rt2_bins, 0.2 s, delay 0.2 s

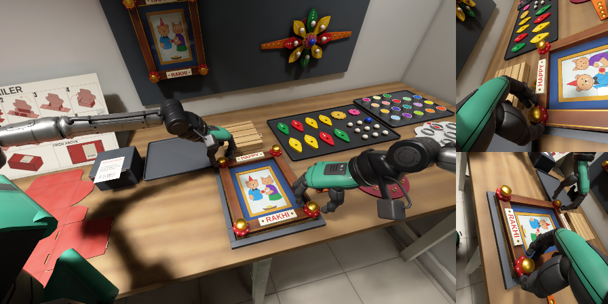R 454 22 58, 1 0 -100, 2 100 0, 35, tips 15 22 124, 23 72 125, 6 72 125, -10 40 66, -22 39 60. L 492 299 58, 0 1 -100, -95 31 1, 35, tips 15 -22 124, 24 -72 126, 6 -72 125, -10 -40 66, -21 -39 60. Base. Head 30 35. Camera 142 43 479, 62 41 -67, 49 -87 -8

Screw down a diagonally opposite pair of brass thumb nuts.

0 128 128 128 128 128 211 162 128 128 128 128 128 128 128 128 128 128 128 128 128 128 128 128 128 128 128 127 211 160 128 128 128 128 128 128 128 128 128 128 128 128 128 128 128 128 128 128 128 128
